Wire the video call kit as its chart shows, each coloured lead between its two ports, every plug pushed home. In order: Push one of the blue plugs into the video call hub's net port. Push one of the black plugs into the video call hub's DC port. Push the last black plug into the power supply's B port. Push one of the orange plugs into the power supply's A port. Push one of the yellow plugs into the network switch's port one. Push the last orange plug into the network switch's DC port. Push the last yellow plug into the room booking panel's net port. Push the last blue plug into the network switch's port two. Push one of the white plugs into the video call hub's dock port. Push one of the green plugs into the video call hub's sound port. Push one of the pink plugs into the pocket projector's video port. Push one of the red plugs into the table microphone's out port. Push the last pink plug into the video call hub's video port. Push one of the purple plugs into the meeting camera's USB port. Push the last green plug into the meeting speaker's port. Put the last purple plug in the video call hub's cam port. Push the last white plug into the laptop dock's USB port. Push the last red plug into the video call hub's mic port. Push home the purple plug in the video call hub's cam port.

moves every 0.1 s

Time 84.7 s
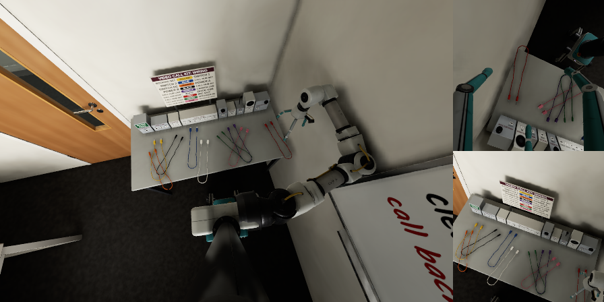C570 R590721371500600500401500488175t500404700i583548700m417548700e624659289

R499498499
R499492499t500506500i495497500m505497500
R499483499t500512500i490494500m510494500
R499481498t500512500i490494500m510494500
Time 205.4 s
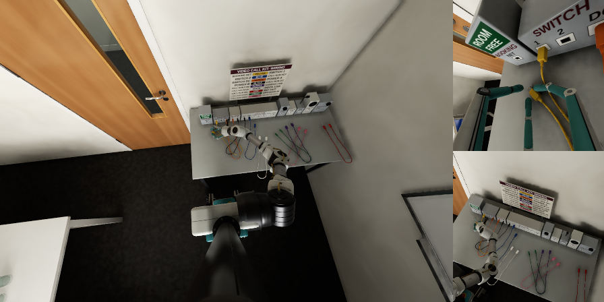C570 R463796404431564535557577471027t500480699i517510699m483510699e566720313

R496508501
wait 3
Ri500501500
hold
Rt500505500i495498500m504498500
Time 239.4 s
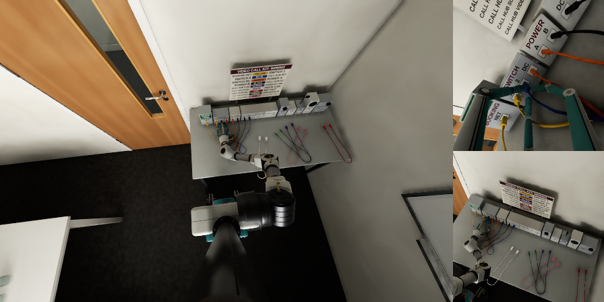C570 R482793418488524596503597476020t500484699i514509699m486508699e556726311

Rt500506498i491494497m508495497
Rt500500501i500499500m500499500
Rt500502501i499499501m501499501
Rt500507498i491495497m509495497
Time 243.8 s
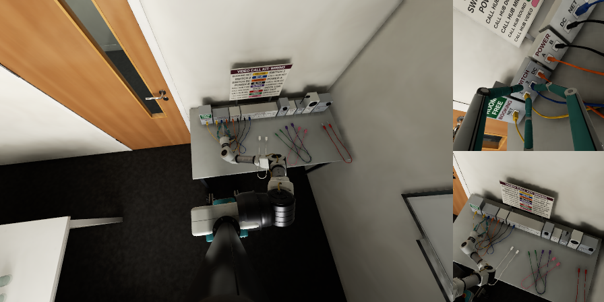C570 R483781408488525596503597475028t500480700i518510699m483510699e567723309

R502481477i499500500
hold
hold
hold
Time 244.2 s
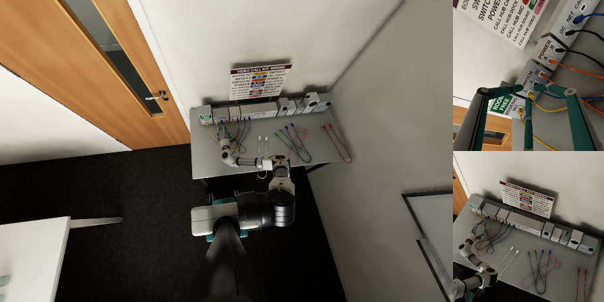C570 R484777403488525596503597476027t500480700i517510699m483510699e570723308

hold
hold
hold
B500495500
B500486500
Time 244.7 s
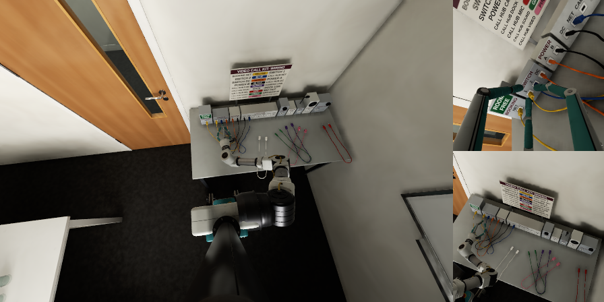C570 R485777403488524596503597476027t500480700i517510699m483510699e572723308

B500474500
B500463500
B500454500
B500447500
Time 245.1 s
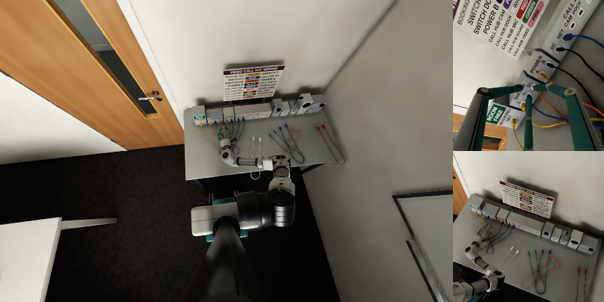C570 R487777403488524596503597476027t500480700i517510699m483510699e572723308

B500441500
R501499499 B500437501
B500434501
B500432500
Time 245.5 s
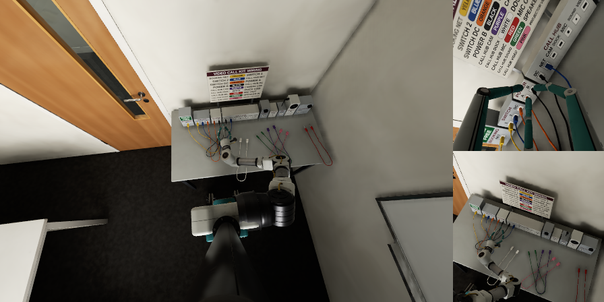C570 R486777403488524596503597476027t500480700i517510699m483510699e569723308

B500432500
B499435500
B499438500
B500443500
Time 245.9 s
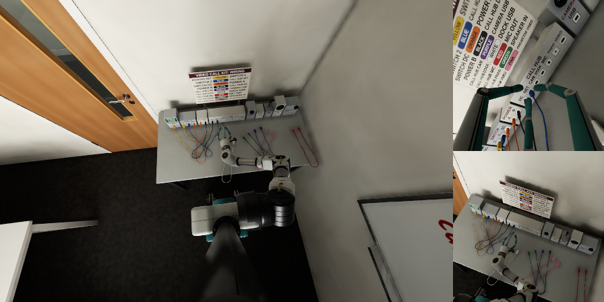C570 R484777403488524596503597476027t500480700i517510699m483510699e570723308

B500450500
B500459500
B500468500
B500478500
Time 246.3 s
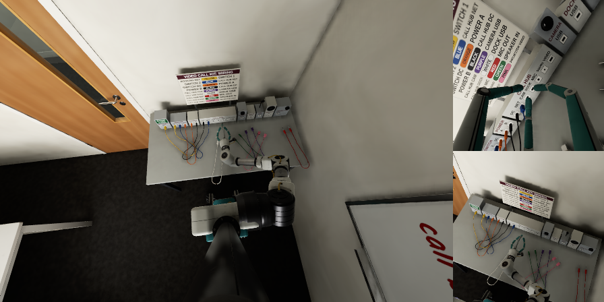C570 R481777402488524596503597476027t500480700i517510699m483510699e565723308

B500489500
hold
hold
hold
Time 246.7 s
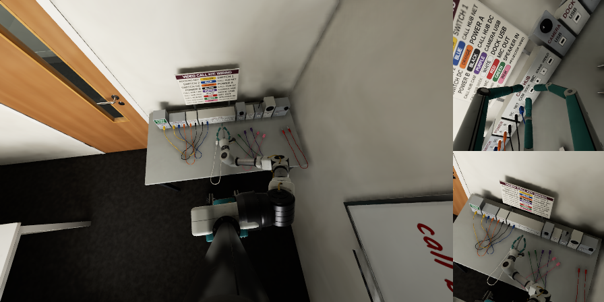C570 R482777402488524596503597476027t500480700i517510699m483510699e568723308

hold
hold
R502501489499501500500i501500500m499500500 B500500500
R500503477498502500500
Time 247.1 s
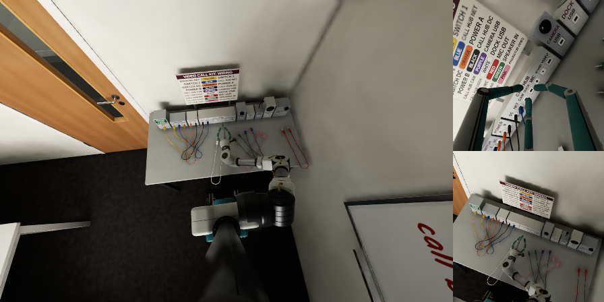C570 R484777401489525596503597475028t500480700i517510699m483510699e570723308

R498506462493504500500
R498508452489507500500
R498509447485510500500
R497510446484511499500e493515484
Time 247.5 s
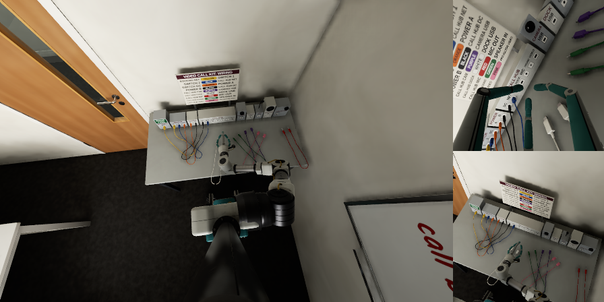C570 R484781386496537593500593463028t500480700i518510699m482510699e571727302

R497511446484512499500
R498513447485511499500
R499515452488508500500
R499514460493505500500
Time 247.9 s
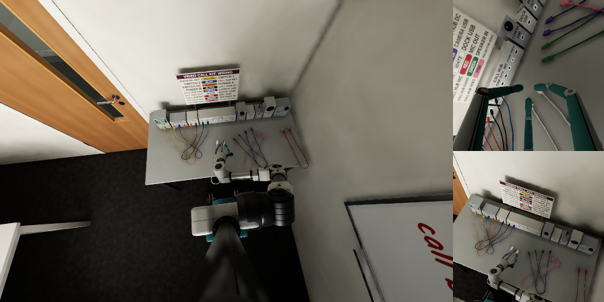C570 R485787369506552585496586449028t500480700i518510699m482510700e568733297

R500513470
R499511479
R499507488
hold
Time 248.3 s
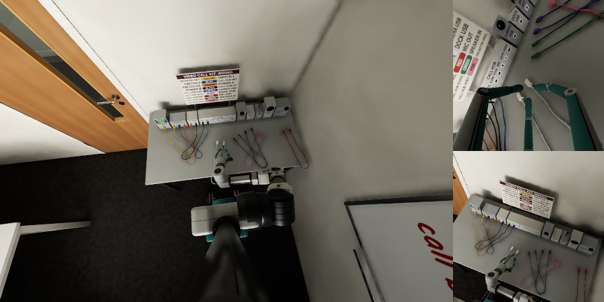C570 R485790362507553585495585447028t500480700i518510699m482510700e567735293

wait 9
R500499499
hold
hold
hold
R500501510
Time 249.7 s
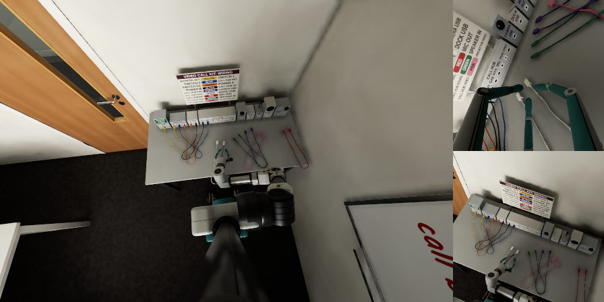C570 R485791362507553585495585447028t500480700i518510699m482510700e567735293

R501503521500500499500
R501505531
R502508534
R501511529
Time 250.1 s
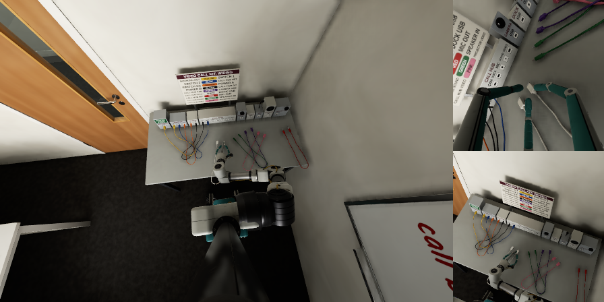C570 R486793372508553585496585447028t500480700i518510699m482510700e566734295

R501513522
R501514513e497497506
R501512507
hold
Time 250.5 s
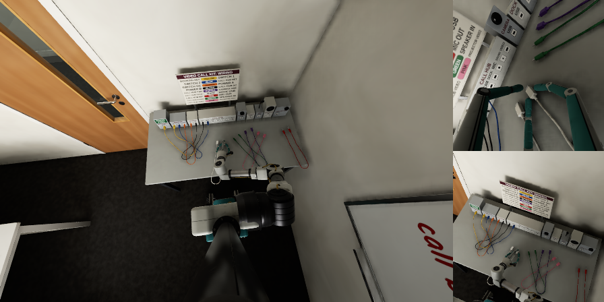C570 R486798377508553585496585447028t500480700i518510699m482510699e564733297

R499503500
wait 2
Ri499502501m500502501
hold
R499500500t500505500i495500501m505499501
R499502500i495499500m505499500
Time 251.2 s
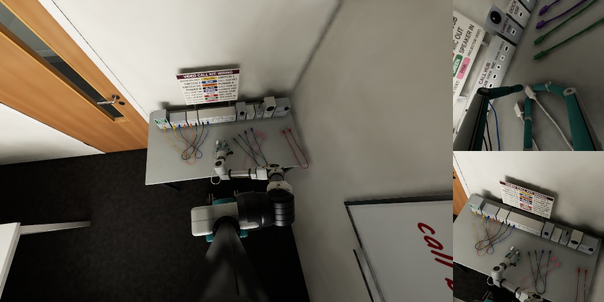C570 R486798377507553585496585447025t500481700i517508700m483508700e564733298

Rt500505500i494499500m505498500
Rt500505500i495498500m506498500
R499501499t500502499i496500499m504500499
Rt500507497i489496496m511496496
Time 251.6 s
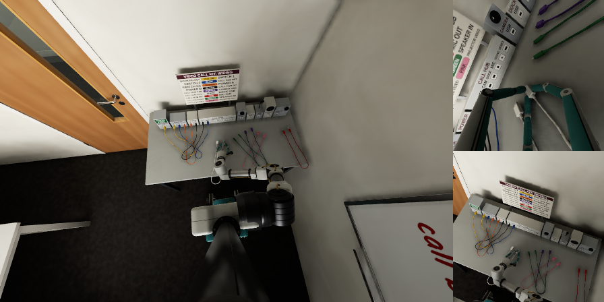C570 R486799377507553585496585447015t500488699i514505700m487505700e564733298

Rt500512495i481492492m519492492
Rt500515494i476489490m524489490
Ri476490489m524490489
Ri475490489m524490489
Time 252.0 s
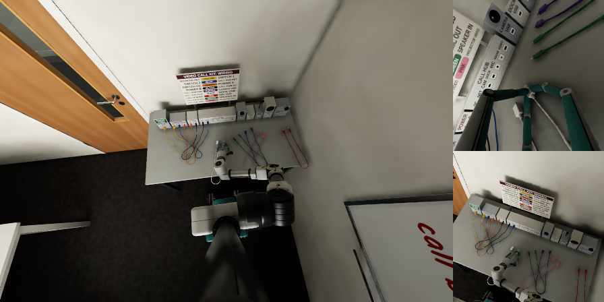C570 R486799377508553584496585447007t500495696i513503699m488503699e564733298

hold
Ri475491490m524491490
R499497499t500510496i474490488m526490488
R499492499t500511496i472490488m528490488
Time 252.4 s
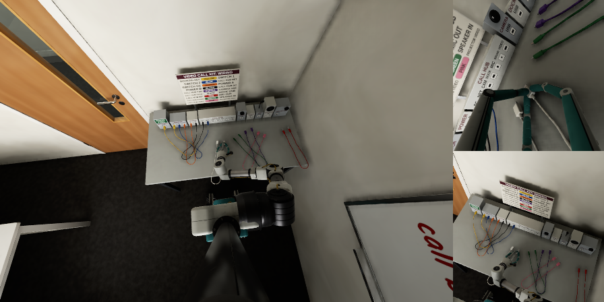C570 R486799377507553585496585447007t500495696i512503698m488502699e564733297

R499486499
R500481500i472490487m528490487
R499478501
R497472506t500510496i472490488
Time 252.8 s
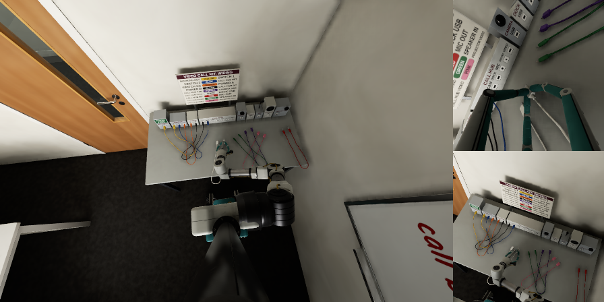C570 R486793377507553585496585447007t500495696i512503698m488503699e565732298

R494467514500498500500
R488469531500493500500i472491488m528491488
R483477547500489500500
R480491559500486500500
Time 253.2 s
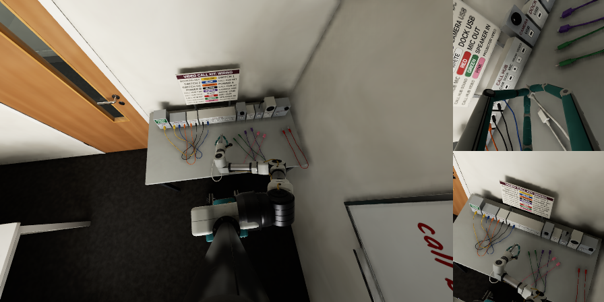C570 R481784389501553585500585447007t500496696i512503698m488503699e566729304

R481502562500486500500
R484510556500489500500t500509496m528491487e490484524
R488514546500493500500
R492514534500496500500m529491487
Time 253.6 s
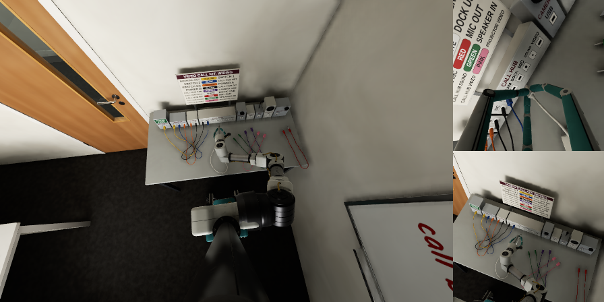C570 R476788407491553584506585447006t500496695i512503698m488503698e562723311

R495512524t500510497i470491487m530490487
R497507513t500511496i469490486m531490486
hold
Rt500510496i470491487m530491487
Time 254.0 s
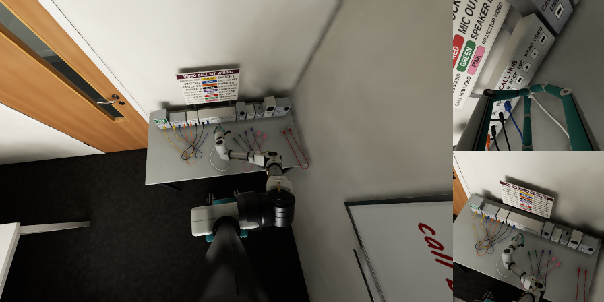C570 R475790412490553584507585447006t500496696i512503698m489503699e559723313

Rt500509496i471492487m529491487
Rt500509497i471492488m529492488
Rt500508497m528492488
Rm529492487
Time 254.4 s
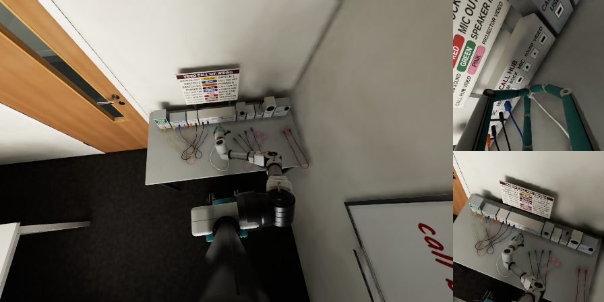C570 R475790412490553584507585447006t500496696i512503699m489503699e559723313

Ri471492488
Ri472493488m528492488
Rm528493488
hold
hold
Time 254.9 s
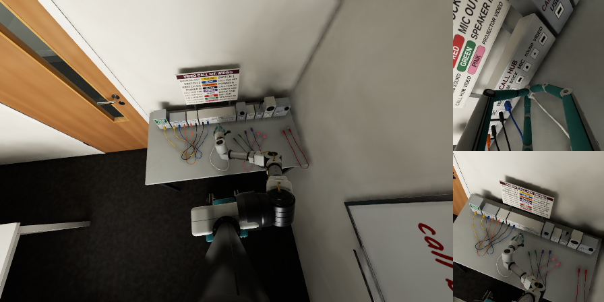C570 R475790412490553584507585447006t500496696i512504699m489504699e559723313

R499499503i471493488m529492488
R498498508499499500500
R498498512m529493488
R498498513499499499500
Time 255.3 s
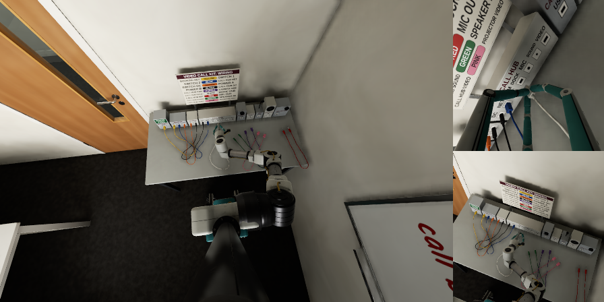C570 R475790414489554584507584447006t500496696i512504699m488504699e558722314

R498498512499499499500t500507498
R498498512499498499500
R498498511499499500500
R498499509t500506497i472494488m528493488
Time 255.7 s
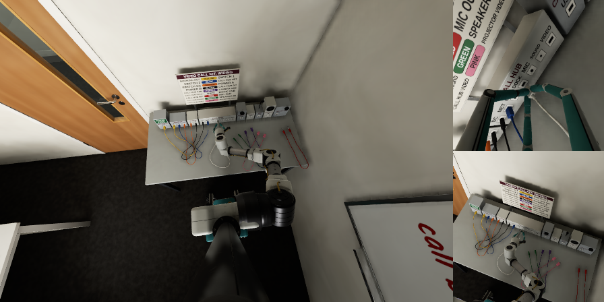C570 R474790418489555583508584446006t500496696i512504699m489504699e556721316

R498498507t500506498i472494489
R499498507t500505498i473494489m527494489
R498498507i472494488m528494488
R498499507
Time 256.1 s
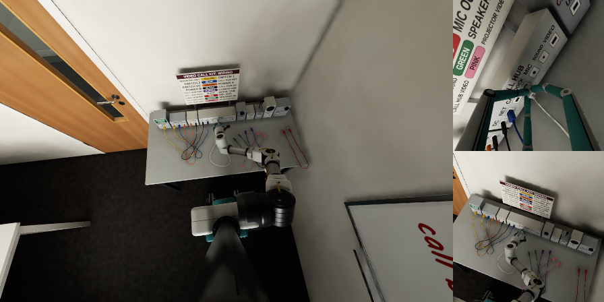C570 R474790421488555583508583446007t500496696i512504699m489504699e555720317

R498499505i472494489
Rt500505498i472493488
Rt500506498i471492488m530492487
Rm531492486
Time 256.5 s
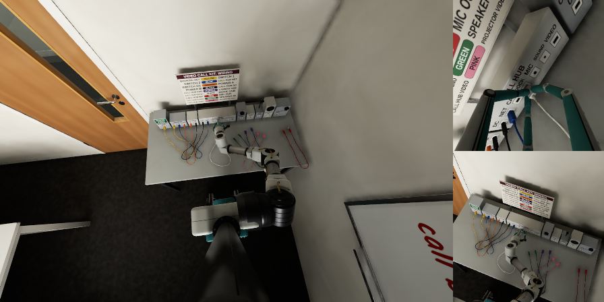C570 R473790422488555583508583445006t500497695i512505698m489505699e554720318

Ri469491487m532491486
Ri470491487m531492486
R500499502m530492487
R500499504
Rt500505498
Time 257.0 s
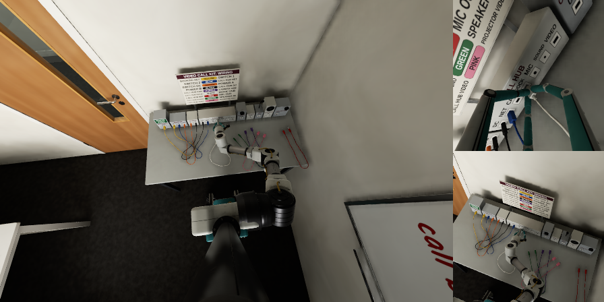C570 R473790422488555583508583445006t500497695i512505698m489505699e554720318

hold
Rt500504499
Rm531492487
Ri469491487m531492486
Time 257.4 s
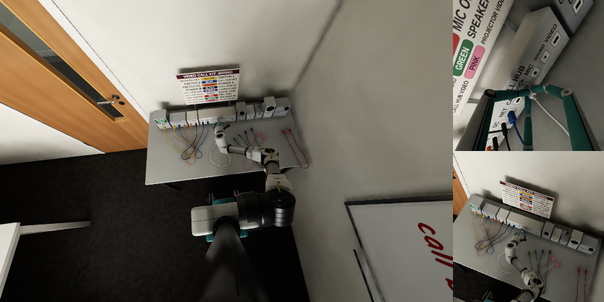C570 R473790423488555583508583445006t500497696i512505698m489505699e554720318

hold
R500499503t500503499i470492488m530492487
R500499504
R500498505
hold
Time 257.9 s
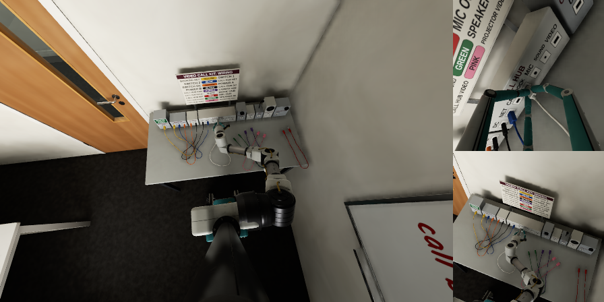C570 R473790423488555582508583445006t500497695i512506698m489505698e554720318

Rt500502499m530493487
hold
R501499504
Rt500503499i469491486m532491486
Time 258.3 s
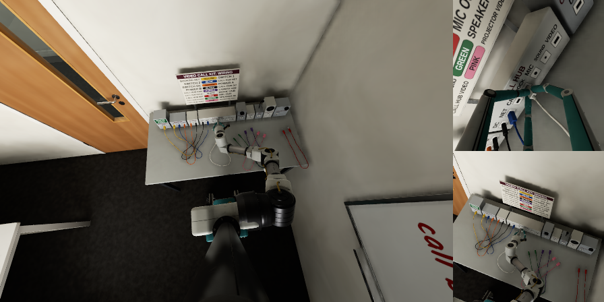C570 R473790423488555582508583445006t500497695i512506698m489506698e554720318

Rt500504499i468490486
Rt500502499i483495494m517495494
R501499501t500499500i500500501m500500501
Ri501500500m499500500
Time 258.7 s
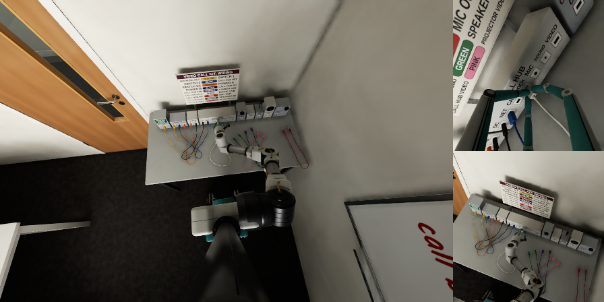C570 R474790423488555583508583445009t500497695i513507699m487506699e554720318

R501499500t500498500i501501500m499501500
Rt500497500i501501499m499501499
Rt500497501i502501500m499501500
R500500497503500500500t500496501i503502500m498502500
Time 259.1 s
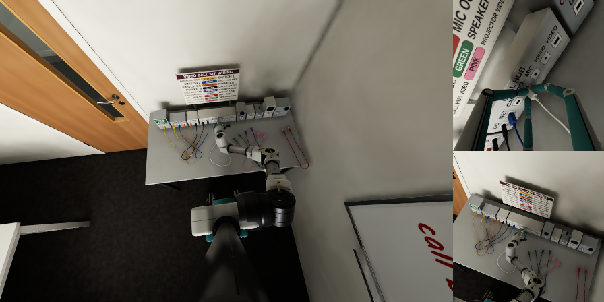C570 R474790423488555583508584446014t500494696i515507699m485507699e554720317

R500502494507500501500i502501500
R500504491511501501500i500501500m499501500
R500505489513501502500t500495501
R499505488515501502500t500493502i500501500
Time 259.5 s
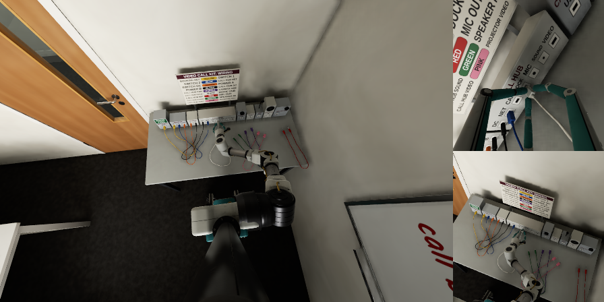C570 R474791421489545589506589456019t500489697i516509699m484509699e554723314

R500506488515501502500t500492503i501501501m500501501
R499506488515500502500t500494502
R499506489515500503500t500496501
R499505491512500502500
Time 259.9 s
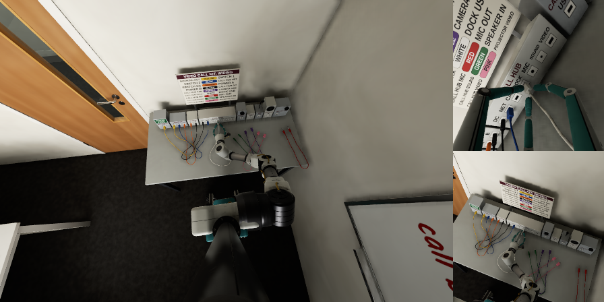C570 R474792418488531594504595469025t500482699i517510700m484510700e551727310

hold
hold
R500499498501500500500
hold
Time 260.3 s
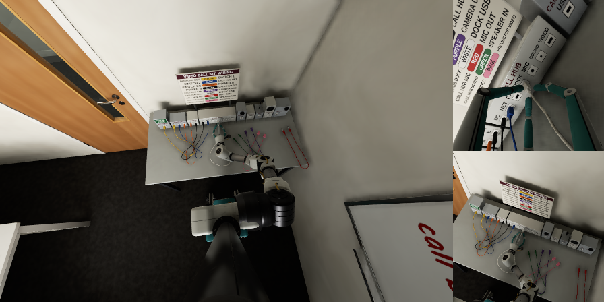C570 R474792417488525596503597476026t500481699i517510700m484510700e549729309

hold
R499499499
hold
Rt500504501i495497500m505497500
Rt500510501i490495500
Rt500510500i495498500m505497500
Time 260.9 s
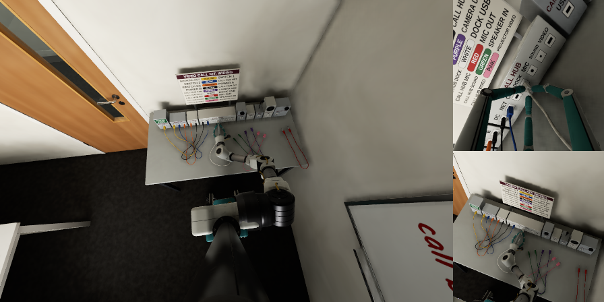C570 R474793417488525596503597476013t500488700i511506700m488507700e549729309

Ri495497500m505497500
Rt500503498i496497498m505497498
Rt500507497i490494496m510494496
Rt500500501i498499500m501499500
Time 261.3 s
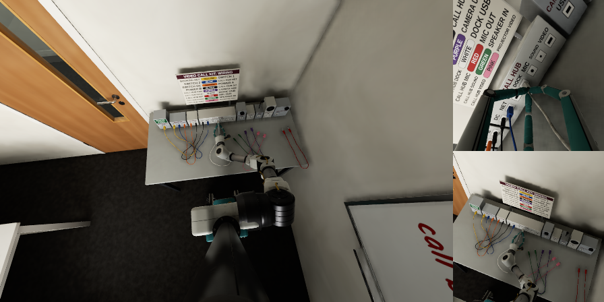C570 R474793417488525596503597476003t500493698i508504699m493504698e549729309

Rt500501500i497498499m502498499
Rt500505498i492495497m507496497
Rt500506498m508495497
Rt500505498i493496497m506497498
Rt500504499
Ri494496498
Ri494497498
Rm505497499
Rt500503499i495497498m504498499
R499498500
R499496502
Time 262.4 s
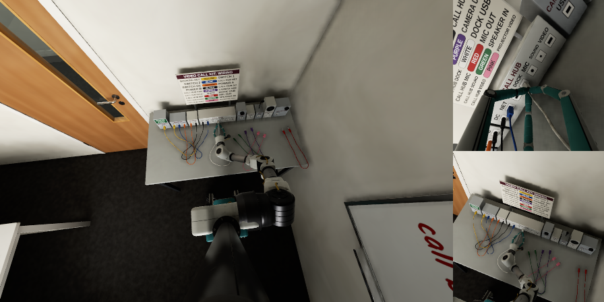C570 R474793417488525596503597476003t500493699i508504699m493504699e549729309

R499495504
R499495505
R500496507
R500497508i494496498m505497498
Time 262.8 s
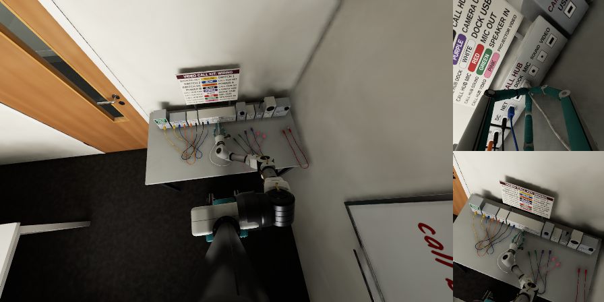C570 R474792418488525596503597475003t500494698i507505699m493504699e549728309

R500497510t500503500i493495498m506496498
R500496511t500504499i492494497m508495497
R500496511t500504499i491493497
Ri492494497
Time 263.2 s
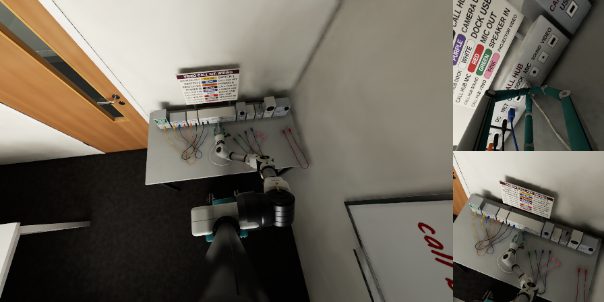C570 R474792419488525596503597475002t500495698i507506699m493505699e549728310

Rt500503500i493494498m507495498
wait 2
Rt500501499i494495498m505496498
Ri495496499m504496499
Rt500499500i497496499m503497499
Rt500502500i495495498m505496498
Rt500505499i491493497m509494497
Rt500506498i490493496m510494496
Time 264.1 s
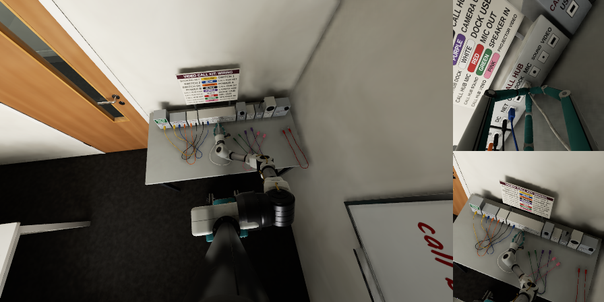C569 R474792420488525596503597475002t500495698i507506699m493505699e549728311

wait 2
R501498504t500503499i492494497m507495497
R502498501t500496500i500498499m500499499
R502498499t500488502i508503501m492504501
R501497497t500486502i511505501m489506501
R501496494t500489501i510506501m489507501
